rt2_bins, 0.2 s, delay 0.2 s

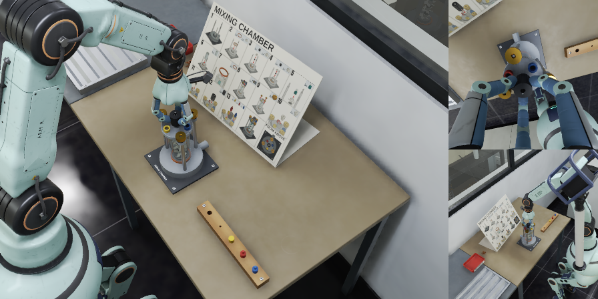R 375 104 207, 0 0 -100, -75 -66 0, 24, tips 0 -20 146, 17 10 146, -17 10 147. Base. Camera -9 -684 1235, 33 49 -81, 82 -57 -1

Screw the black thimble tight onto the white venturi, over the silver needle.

0 128 128 128 128 128 188 198 128 124 128 132 130 129 124 130 129 128 128 128
